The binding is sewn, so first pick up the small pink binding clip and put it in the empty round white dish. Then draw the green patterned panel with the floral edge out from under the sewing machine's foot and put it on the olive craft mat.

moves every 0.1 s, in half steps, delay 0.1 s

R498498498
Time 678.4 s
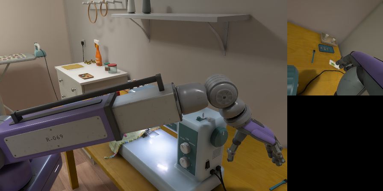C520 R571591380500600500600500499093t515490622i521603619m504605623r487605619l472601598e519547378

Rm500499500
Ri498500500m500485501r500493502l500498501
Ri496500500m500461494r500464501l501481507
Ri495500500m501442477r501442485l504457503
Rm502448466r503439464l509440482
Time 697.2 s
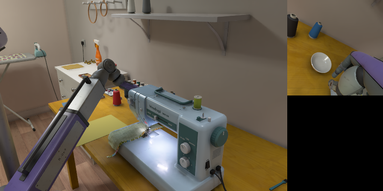C520 R488608516505600500600495509000t516541622i516563622m506536584r491531578l482532569e449572490

R583564549501522496500i500498500
R565558530502512498500i500497500
R535534513i501496499
Ri501495499
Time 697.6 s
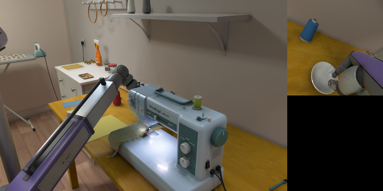C520 R503620526507600499600493493000t516541623i516562622m506537586r491531579l482532570e461581504

hold
R500498498500500500500i499504501
Ri499505501
Rt499501499i500499500
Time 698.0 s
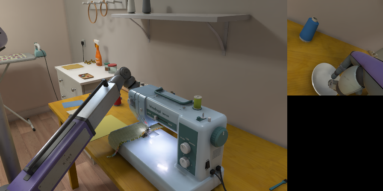C520 R505621526507600500600493493000t516541623i516559622m506537586r491531579l482532570e462582504

R495490497500498500500t499493499i500499500
R488476492500494500500t499489499i499503500
R474456481500488500500t499487499i499508501
R457442468500480500500t500491500
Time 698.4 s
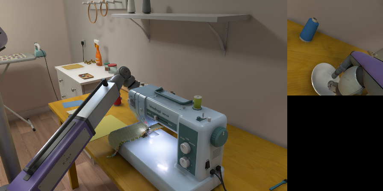C520 R504620526507600499600493494000t515536622i516561622m506537587r491531579l482532570e461581503

R439442451500474500500
R424452438500468502500
R416468427501466504500
R413478424499466504500
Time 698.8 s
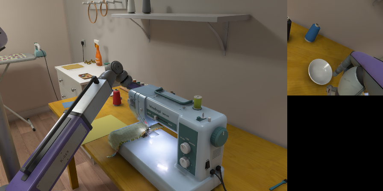C520 R494610518507600501599493510010t515528622i515568623m506537587r491531579l482532570e453573491

R416484425499468504500
R416486427498468502500
R431488440498472502500
R448492455498480502500
